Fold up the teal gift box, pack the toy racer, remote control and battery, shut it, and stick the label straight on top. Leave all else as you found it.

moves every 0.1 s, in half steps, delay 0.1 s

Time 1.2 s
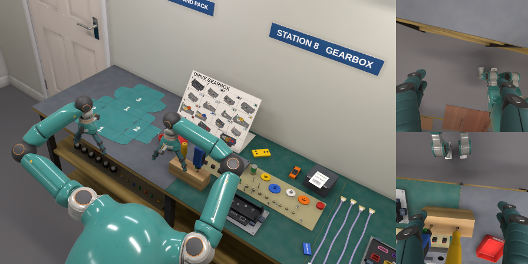C540 R490778531501600500410501543126t500425646i512574647m488574647e550738492 L398782552500600500591500458126t500575645i512426647m488426647e346758512

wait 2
B500502499
B501505498
B501507497
B501509496
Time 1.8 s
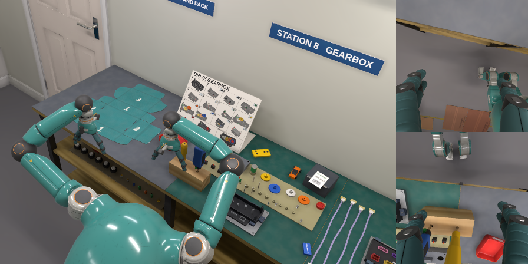C540 R489778532500600500410501544126t500425646i512574647m488574647e549738492 L398782553500600500590500457126t500575645i512426647m488426647e345758513

B502512495
B502514494
B502516494
B503518493
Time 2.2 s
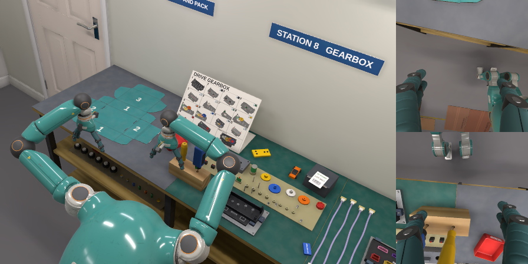C540 R486778535500600500411501545126t500425646i512574647m488574647e545738494 L395782558500600500590500456126t500575645i512426647m488426647e341758519

B503520492
B504522491
B504524490
B504526489
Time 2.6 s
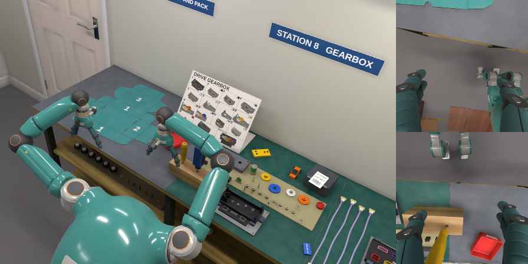C540 R482778538500600500412501547126t500425646i512574647m488574647e541738496 L391782564500600500589500454126t500575645i512426647m488426647e338758525

B504528488
B504529488
B505531487
B505532487
